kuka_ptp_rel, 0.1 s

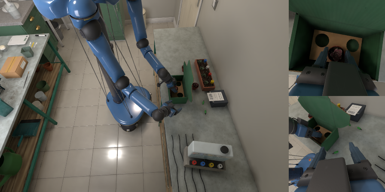R joints 15 23 67 55 -89 -89, 609 -172 160, 24 78 -57, 96 -29 0, 78. L joints -34 12 78 -27 -76 66, 535 33 67, 44 24 -87, 49 -87 1, 55. Torso joints 801. Base. Camera 700 -716 1161, -28 44 -85, 88 48 -4

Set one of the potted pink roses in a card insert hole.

R: PTP_REL {A1 0.00, A2 0.03, A3 -0.06, A4 0.00, A5 0.02, A6 -0.01}
L: PTP_REL {A1 -0.01, A2 0.07, A3 -0.30, A4 -0.03, A5 0.18, A6 0.09}
L: GRIP(52.0)
